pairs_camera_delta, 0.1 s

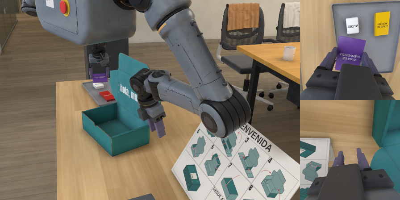R 27 108 1160, 24 81 54, -53 -36 77, 40. L -266 -128 1705, -7 78 62, 98 -8 21, 73. Base. Camera 706, 2 -91 -42

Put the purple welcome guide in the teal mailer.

R: position x=+0 y=+0 z=+0 | L: position x=-42 y=-2 z=-31 rotation rx=-0.6 ry=+7.6 rz=+3.8 grip=-3 | base forward=+0 left=+0 turn_left=+0.0
